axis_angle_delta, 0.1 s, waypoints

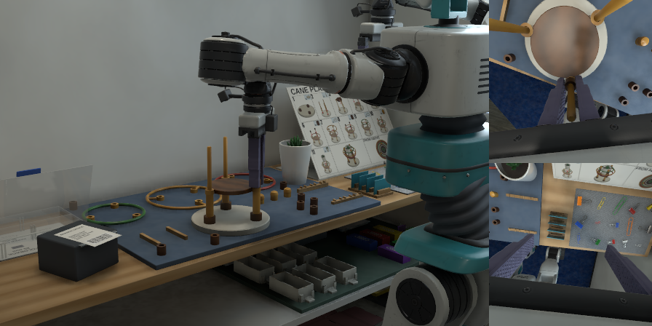R 435 -220 304, 0 0 -100, 0 -100 0, 128. L 359 289 123, 1 0 -100, 54 -84 0, 18. Base. Camera -804 1261 552, 75 -61 -25, -63 -78 0

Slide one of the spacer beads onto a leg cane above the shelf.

right position: 0.0 0.0 0.0
left position: 0.0 0.0 -0.1; rotation: 0.45 0.89 -0.12 0.4; gripper: 3.2
base: 0.0 0.0 0.0
